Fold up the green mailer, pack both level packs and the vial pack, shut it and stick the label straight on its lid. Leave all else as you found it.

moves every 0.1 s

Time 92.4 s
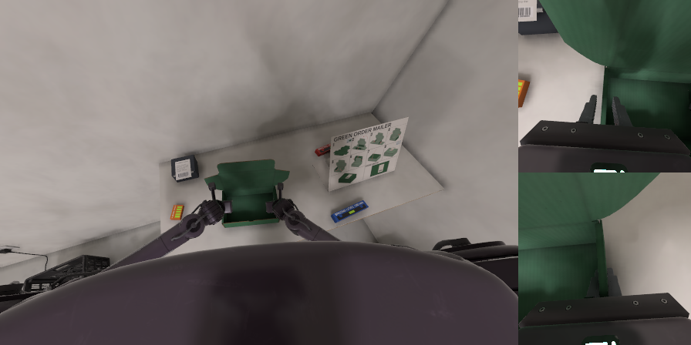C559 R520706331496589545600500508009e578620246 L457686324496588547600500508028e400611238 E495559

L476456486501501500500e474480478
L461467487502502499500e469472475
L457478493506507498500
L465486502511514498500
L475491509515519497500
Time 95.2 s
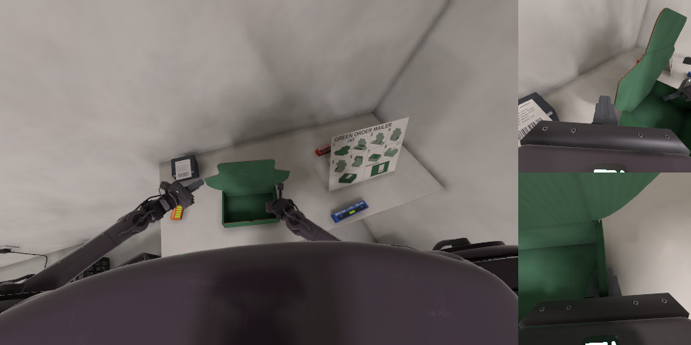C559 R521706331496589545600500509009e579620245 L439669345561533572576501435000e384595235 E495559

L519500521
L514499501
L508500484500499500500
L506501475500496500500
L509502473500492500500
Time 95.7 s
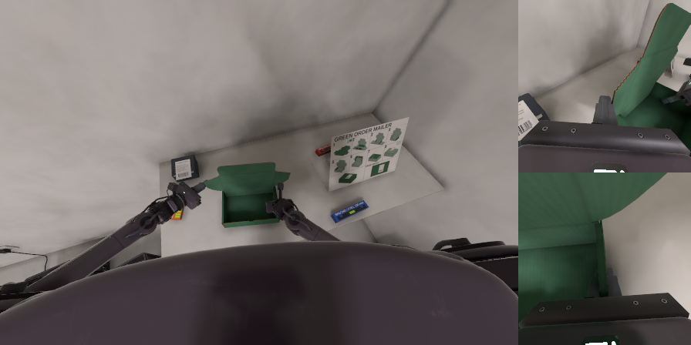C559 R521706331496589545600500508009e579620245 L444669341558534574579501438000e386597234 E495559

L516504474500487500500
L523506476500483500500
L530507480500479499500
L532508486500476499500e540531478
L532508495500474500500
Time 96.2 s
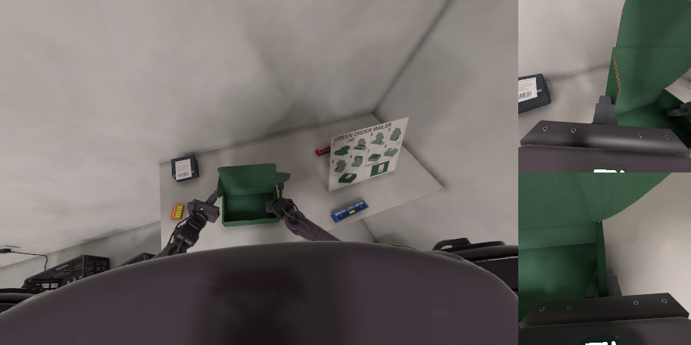C559 R521706331497589545600500507009e579620246 L457673331527533591596500471000e396606220 E495559

L531507502499473500500
L527505512499476500500
L524504519499481500500
L516502527499487500500
L509501531500493500500
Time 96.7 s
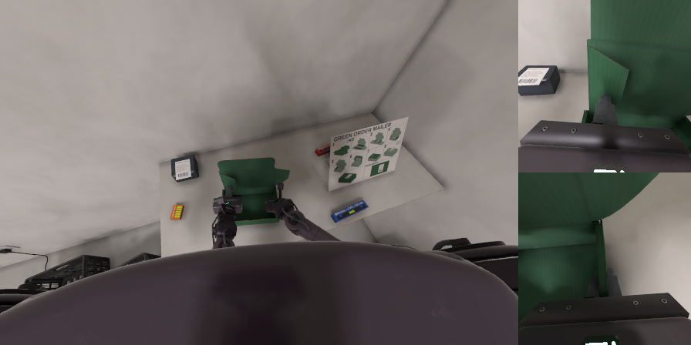C559 R520706331497589545600500507009e578620246 L467674341494533594600500506000e426621221 E495559

L503501523500497500500
L500500508
L499499484
L498496464
L501495453e487491470
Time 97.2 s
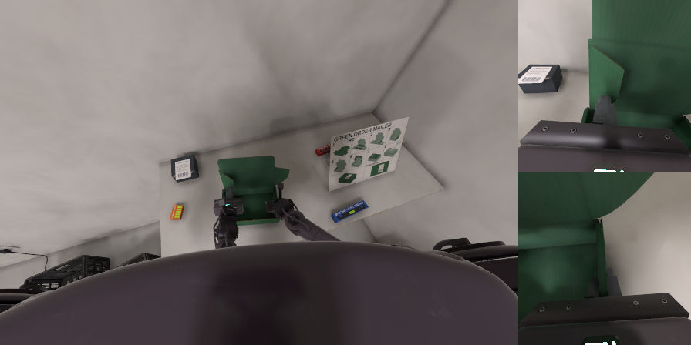C559 R520706331497589545600500508009e578620245 L467674335493533594600500508000e428621220 E495559

L503494454e489490473
L502496472
L500498491
hold
hold
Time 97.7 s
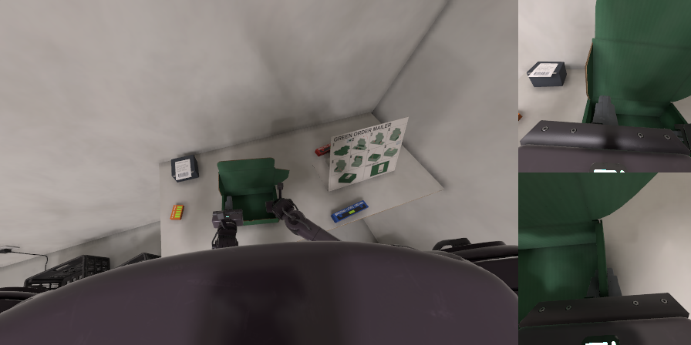C559 R520706331496589545600500508009e578620246 L468673325493533594600500507000e425618212 E495559

hold
hold
hold
L499500499
hold
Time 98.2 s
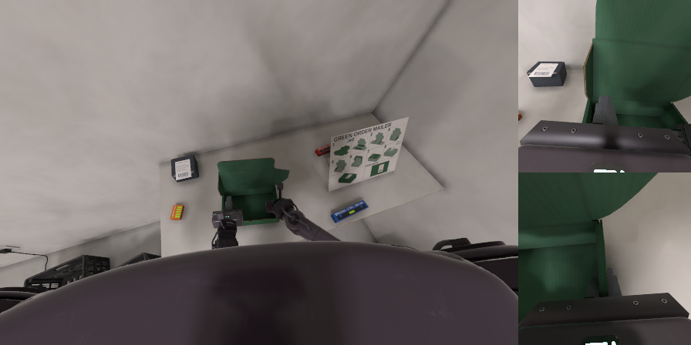C559 R520706331496589545600500508009e578620246 L468673325493533594600500508000e425618212 E495559

hold
hold
R500500499500500500500
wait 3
R500499499500500500540
R500499499500500500540
R500500500500500500540
R500500500500500500540
R501500499500500500536
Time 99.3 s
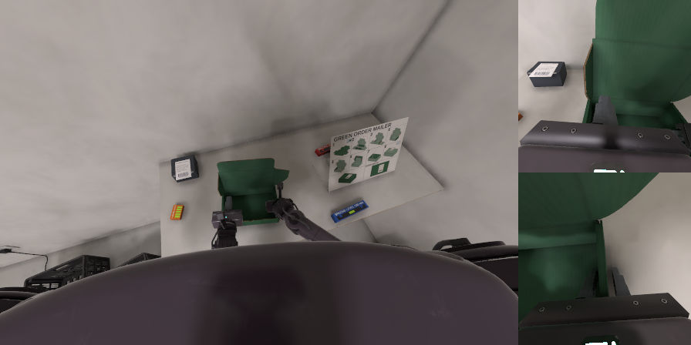C559 R520706331496589545600500508034e578620246 L468673325493533594600500508000e425618212 E495559

hold
hold
hold
hold
hold
R500497499501500500500 L499500497
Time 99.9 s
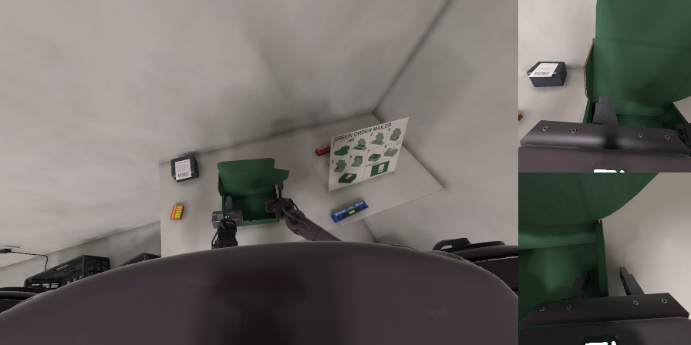C559 R520706331496589545600500508056e578620245 L468673325493533594600500508000e425618212 E495559

R500488499502500500500 L497500495
R501473499 L493501492500502500500
R500456499501500500500 L489503487501503500500
R504447499500502500500 L487504484501504500500
R516451497499507500500 L486504484501504499500
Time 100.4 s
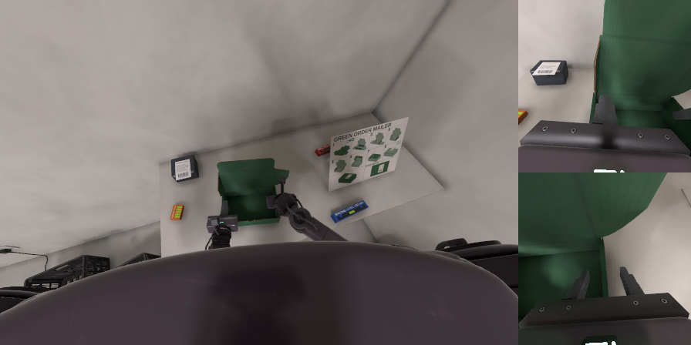C559 R521688331497589546600500507056e584618242 L463674320497533594600500504000e419615209 E495559

R531464494497514500500 L486504484501504499500
R548485491495521500500 L486504484500504500500
R559501489495526501500 L486503484500503500500
R562506487495528501500 L486503484501503500500
R562505487494528501500 L486503485501503500500
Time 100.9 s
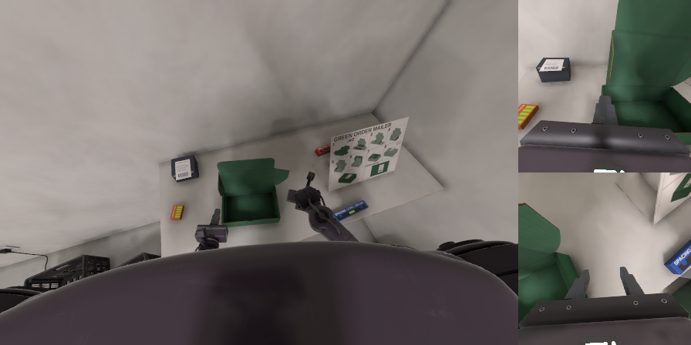C559 R547681326512592537595501468056e586615229 L455676312503532595600499497000e409609205 E495559

R561505488494528502500 L484503485501503500500
R561506487495528503500 L483502486501504500500
R561506487495527503500 L483503486500504500500
R560505487496527503500 L483503488500505500500
R560505487496528504500 L484503488501506501500
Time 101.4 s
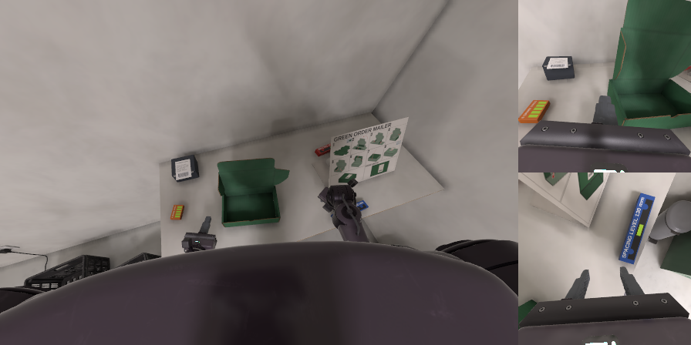C559 R581684319521596518566500424056e568618219 L447678305511531594599499489000e401603204 E495559

R555506488497526504500 L484503490501505501500
R544505491498520503500 L487502492501504500500
R530502494498514502500 L492501494501503500500
R514500497499507501500 L496500497500502500500
L499500499
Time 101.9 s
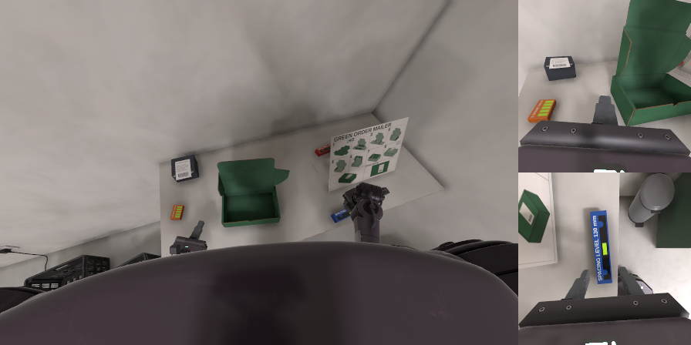C559 R601686314519598507537500407056e559622226 L440679301518530594598500482000e395598204 E495559

hold
hold
hold
hold
R501500500
hold
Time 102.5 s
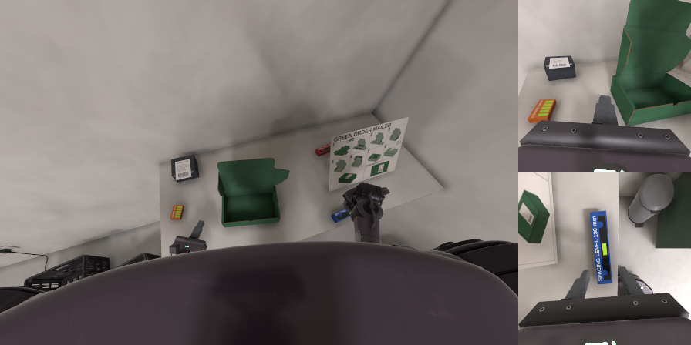C559 R601686314519598507537499407056e559621226 L440679302518530594598500482000e395598204 E495559

R501499499
hold
hold
R507509503
R515519507
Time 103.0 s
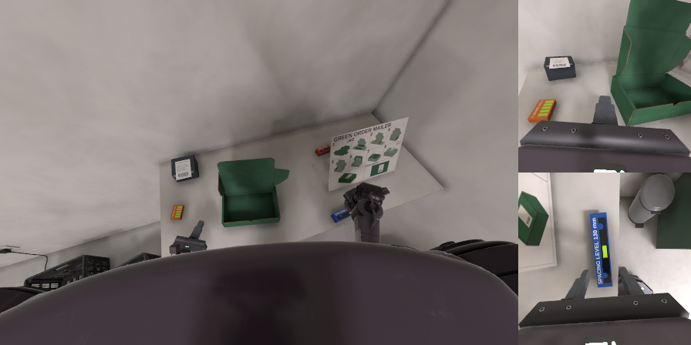C559 R603689315519598507537499407056e560622227 L441679302518530594598500482000e395598205 E495559

R520526510
R521529510
R515529506e508502516
R508527502
R503521500
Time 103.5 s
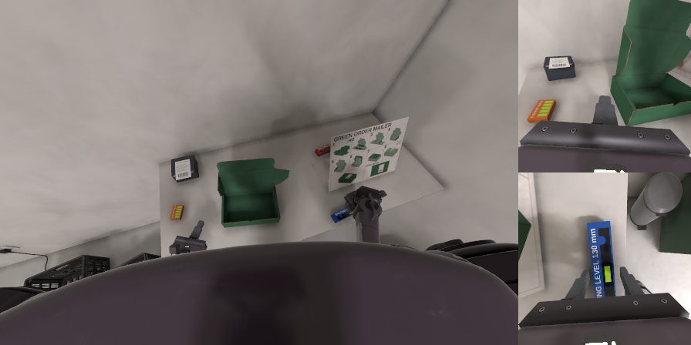C559 R611704318519598507537499407056e562623236 L440679301517531594598500482000e395598204 E495559

R500514500
R500507499
R500502499
hold
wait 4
R500500498
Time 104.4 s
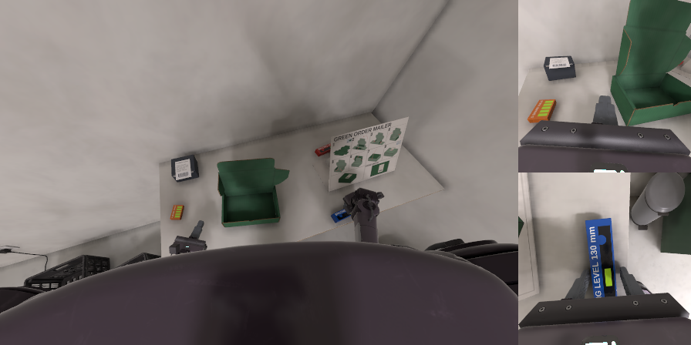C559 R611707319519598507537499407056e563623238 L440679301518530594598500482000e395598204 E495559

hold
hold
hold
R500499499500500500493
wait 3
R500500499500500500493
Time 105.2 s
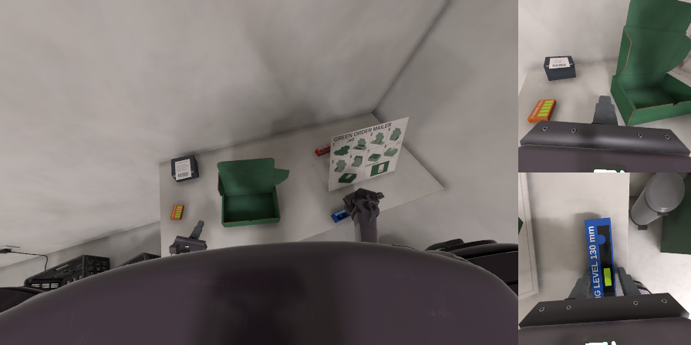C559 R611707318519598507537499407049e563623238 L440679301518530594598500482000e395598204 E495559

hold
R500499500501500500493
R500499500
R500499499500500500493
hold
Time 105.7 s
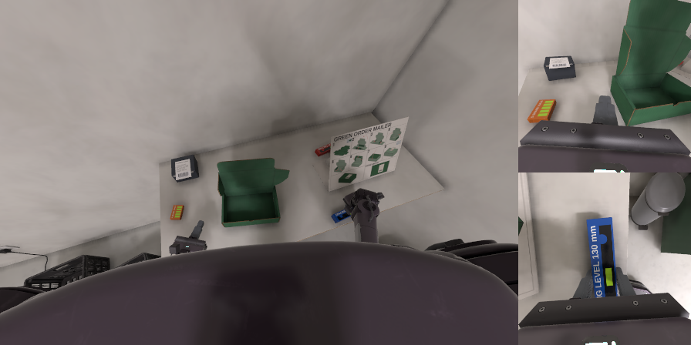C559 R611707318519598507537500407038e563623238 L440679301518530594598500482000e395598204 E495559

R500495499500500500493
R500487499
R500473499
R500457500
R494452500499495500500
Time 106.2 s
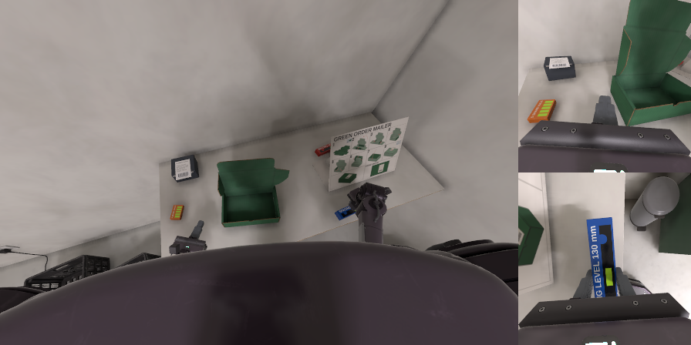C559 R611692319519598508538500408038e561623235 L440679301518530594598500482000e395598204 E495559

R483460499498487499500
R473473500498480499500
R467488501498475498500
R465497501497473498500
R464500501497472498500
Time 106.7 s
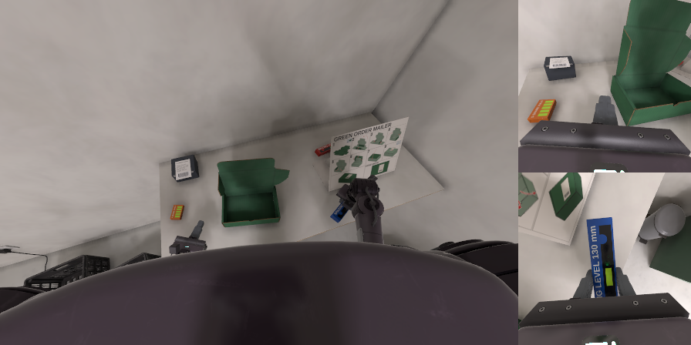C559 R595683320519598511573494432038e563621227 L440679302518530594598500482000e395598204 E495559

R464499500498472498500
R465499499498472498500
R464499498498472498500
R464498498498473498500
R464498497499473498500
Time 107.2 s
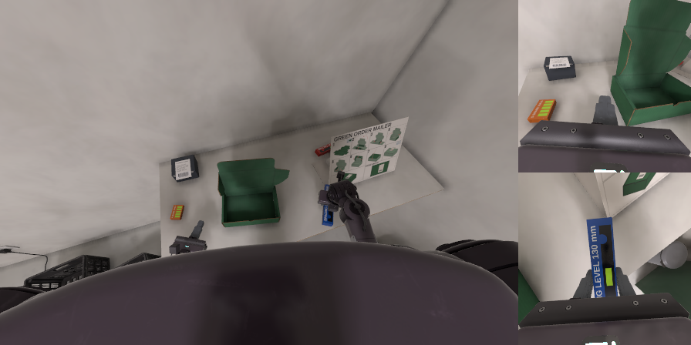C559 R574682320516597516597488479038e570619221 L440679302518530594598500482000e395598204 E495559

R464498497500472498500
R464498497499472497500
R463497498500473497500
R462497499500473498500
R460497499500472498500
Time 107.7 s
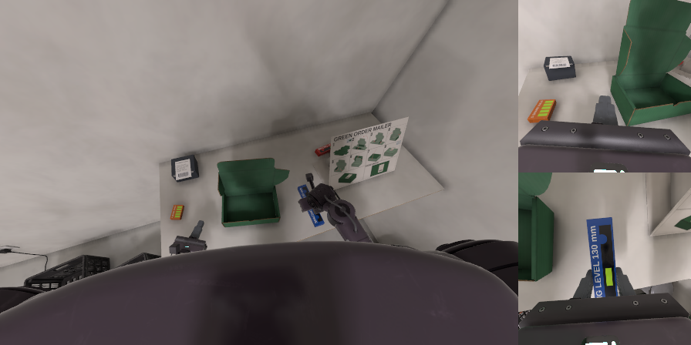C559 R554681319511597523593482531038e580616223 L440679302518530594598500482000e395598204 E495559

R459497500501472498500
R458498502502472498500
R457498504502473499500
R455498505502473499500
R453498507503472499500e500503532
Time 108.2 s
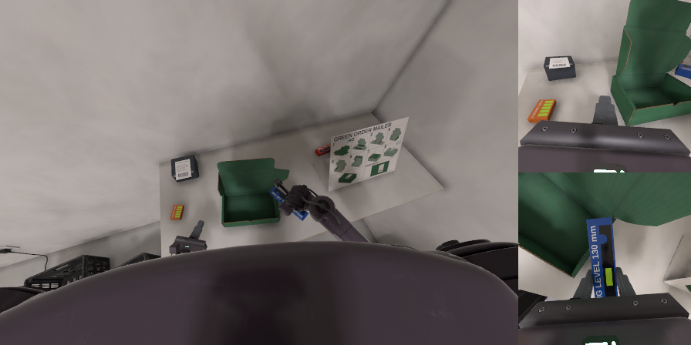C559 R529680322500596529564477574038e586616236 L440679302517530594598500482000e395598204 E495559

R453499509503472499500e496503534
R452499510503473500500
R450499511503473500500
R449499513504472500500
R448499514504472500500
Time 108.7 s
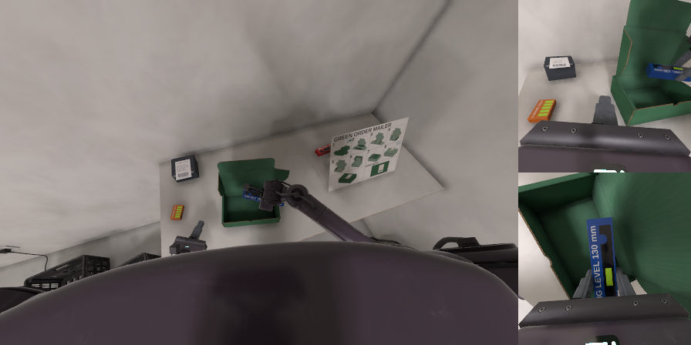C559 R502681329485594532517471594038e580619255 L441679301518530594598500482000e395598204 E495559

R455499512503475500500
R465499509503481501500
R477499506502488501500
hold
R500499499500499501500
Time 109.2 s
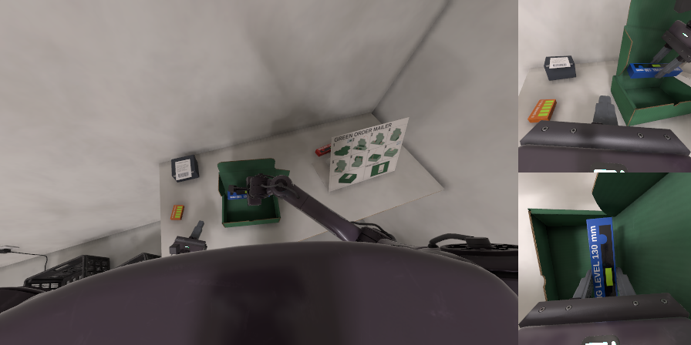C559 R488681333477593530493468594038e572619265 L441679301518530594598500482000e396598204 E495559

R502499498
R501499499500500500500
R501505499
R502516498500499500500
R502527498
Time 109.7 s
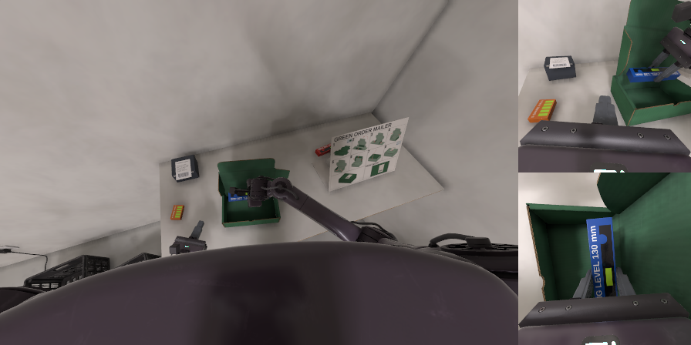C559 R489686332477593529492468594038e573619266 L441679301518530594598500482000e396598204 E495559

R502535498 L501499499
R502536499501500500500
R501530499
R501522499
R501516499
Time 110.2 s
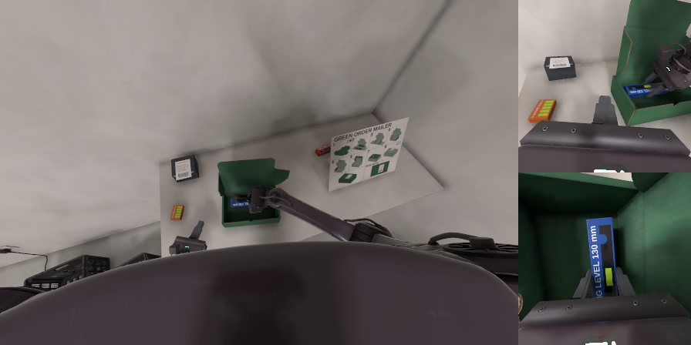C559 R489702332477593530492468594038e571618268 L441679301518530594598500482000e396598204 E495559

R501510499
hold
hold
hold
R501500499500500500516
hold
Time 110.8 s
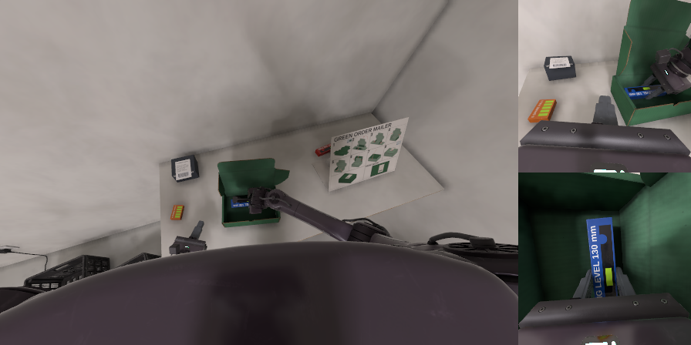C559 R489704332477593530492468594038e570618269 L441679301518530594598500482000e395598204 E495559

R501499499
hold
hold
hold
R502494497
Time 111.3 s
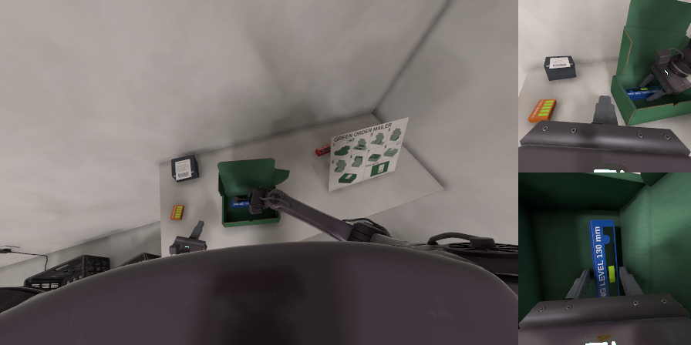C559 R489704332477593530492468594054e570618268 L441679301518530594598500482000e396598204 E495559

R505483494
R507468492
R507452493
R516448494503499501500
R532455495507499502500
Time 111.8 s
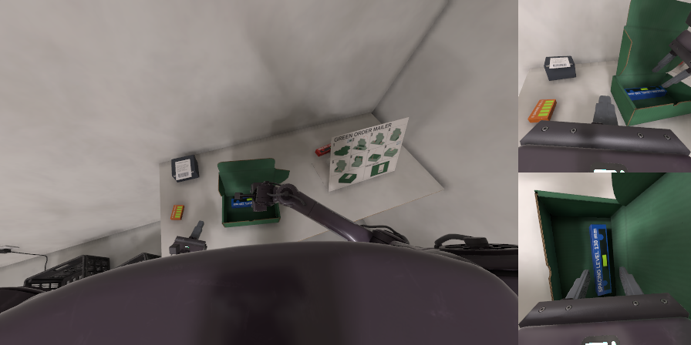C559 R495683328476591533492464593054e579617263 L441679301518530594598500482000e396598204 E495559

R547466494510500503500
R555474493510502504500
R559480493508505503500
R559482493505508502500
R559484493501512502500
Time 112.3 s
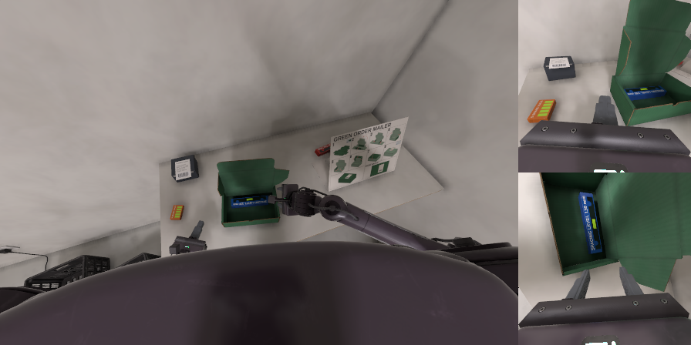C559 R525670325475585547502452588054e608601253 L440679301518530594598500482000e395598204 E495559

R560485493496515501500
R560486492491516500500
R560486490487518500500
R561486489483519499500
R561485487480518498500e514467512
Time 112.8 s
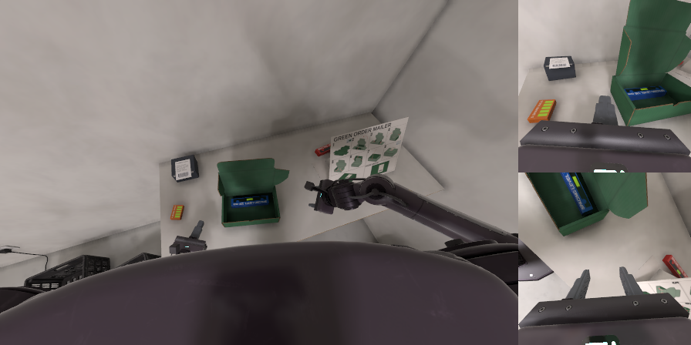C559 R557662320488594533532472591054e623580249 L440679302518530594598500482000e395598204 E495559

R561483484479517496500
R561481483479516495500
R554482484481514496500
R542484486484511497500e504481506
R527489490489507497500e502489506
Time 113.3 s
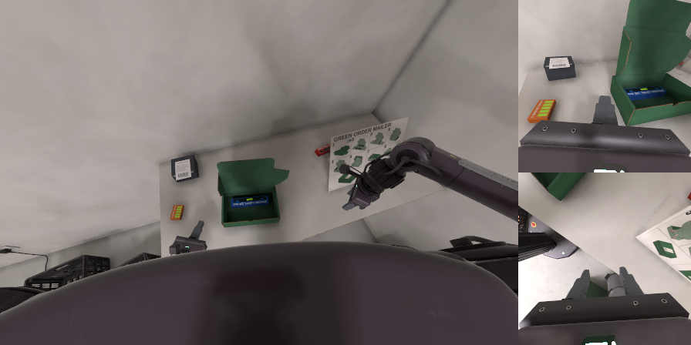C559 R585653312499600502553499585054e627563254 L440679301518530594598500482000e395598204 E495559

R511495495
R502499498
hold
hold
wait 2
B500497505
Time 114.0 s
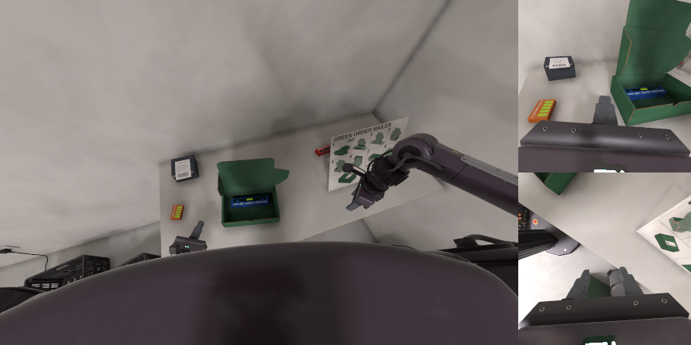C559 R586653311500600500554500584054e627562255 L440679301517530594598500482000e395598204 E495559

B499491514
B498484524
B497478533
B496472542
B496467551
